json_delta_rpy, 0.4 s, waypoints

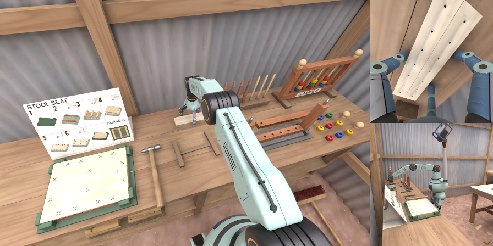R 679 -39 796, 0 0 -100, 100 -1 0, 104, tips 0 -60 146, 52 30 146, -52 30 146. Base. Head -16 51. Camera 43 189 1555, 61 -18 -78, -28 -96 0

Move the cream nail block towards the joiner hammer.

{"arm": {"position": {"x": 0.3, "y": 0.0, "z": 0.3}, "rotation": {"roll": 0.0, "pitch": -0.1, "yaw": 0.2}, "grip": 0.64, "thumb": {"thumb_x": 0.0, "thumb_y": 8.0, "thumb_z": 0.0}, "index": {"index_x": -5.0, "index_y": -3.0, "index_z": 0.0}, "middle": {"middle_x": 5.0, "middle_y": -3.0, "middle_z": 0.0}}, "base": {"forward": -0.4, "left": -0.2, "turn_left": 0.0}}
